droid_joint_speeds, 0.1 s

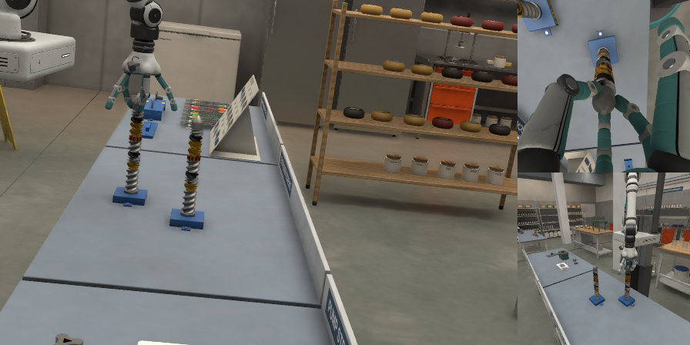R joints -51 24 127 0 29 -73, 317 322 279, 0 0 -100, -56 83 0, 23, tips 0 -18 146, 94 -31 143, 12 16 146, -11 17 146, -95 -31 142. Torso joints 893. Base. Camera 824 -1738 677, -7 97 -25, 99 10 13

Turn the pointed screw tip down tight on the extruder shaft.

[0.01, 0.01, -0.02, 0.02, 0.04, 1.93, 0.95, 0.000, -0.006, 0.010, 0.022, 0.003, -0.012, 0.000, 0.000, 0.000, 0.000, 0.000, 0.000, 0.006, -0.005, 0.009, 0.000, 0.000, 0.000, 0.00]
